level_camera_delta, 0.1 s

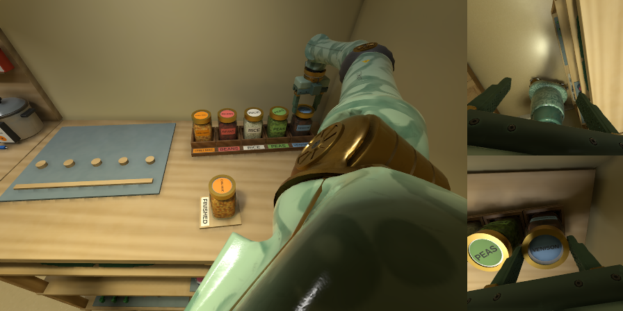R 273 427 690, 0 100 -1, 98 0 19, 72. L -527 395 58, 3 100 -2, 51 0 86, 110. Base. Head -59 45. Camera 581, 0 70 71, 100 0 0

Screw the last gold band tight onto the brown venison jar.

R499503499499554499495 L500500500 B500500500
